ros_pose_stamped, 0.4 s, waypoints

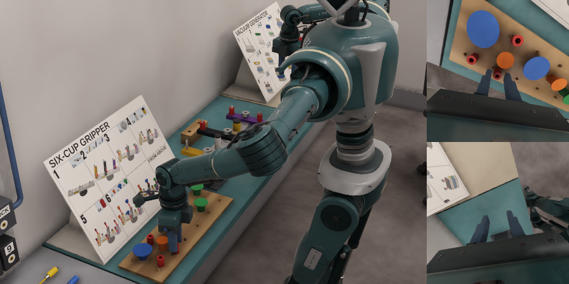R 326 -359 172, 0 -1 -100, -98 17 0, 39. L 287 488 41, -1 0 -100, 25 -97 0, 28. Base. Camera -351 1486 1027, 40 -76 -50, -88 -47 0
right_pose: {position: {x: 0.3257, y: -0.3587, z: 0.1718}, orientation: {x: 0.643, y: -0.766, z: 0.001, w: 0.004}}
right_gripper: {position: 0.0387}
left_pose: {position: {x: 0.2869, y: 0.4880, z: 0.0414}, orientation: {x: -0.992, y: -0.126, z: 0.005, w: 0.001}}
left_gripper: {position: 0.0277}
base: {forward: 0.0000, left: 0.0000, turn_left: 0.000}

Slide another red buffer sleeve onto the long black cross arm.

right_pose: {position: {x: 0.3256, y: -0.3588, z: 0.1719}, orientation: {x: 0.643, y: -0.766, z: 0.001, w: 0.003}}
left_pose: {position: {x: 0.2866, y: 0.4881, z: 0.0366}, orientation: {x: -0.992, y: -0.126, z: 0.004, w: 0.002}}
